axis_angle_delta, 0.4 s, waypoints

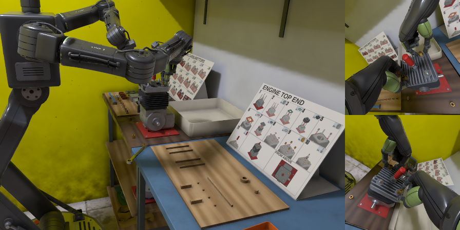R 526 -35 240, -5 6 -100, 0 100 6, 7, tips 15 31 124, 15 63 126, 6 43 73, -10 40 66, -21 39 58. L 452 38 239, 9 -4 -100, -96 -27 -7, 8, tips 15 -30 124, 15 -63 125, 7 -43 69, -10 -40 61, -22 -40 56. Base. Camera 102 -1226 559, 34 87 -35, 94 -35 4

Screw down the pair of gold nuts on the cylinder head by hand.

right position: 0.0 0.1 0.0; rotation: 0.01 0.01 1.00 30.2; gripper: 0.8; thumb: 0.0 0.0 0.0; index: 0.1 0.0 0.0; middle: 0.0 0.0 0.1; ring: 0.0 0.0 0.0; little: 0.0 0.0 0.1
left rotation: 0.01 0.01 1.00 30.0; gripper: 0.8; thumb: 0.1 0.0 0.0; index: 0.0 0.0 0.0; middle: 0.0 0.0 0.3; ring: 0.0 0.0 0.4; little: 0.0 0.0 0.2
base: 0.0 0.0 0.0
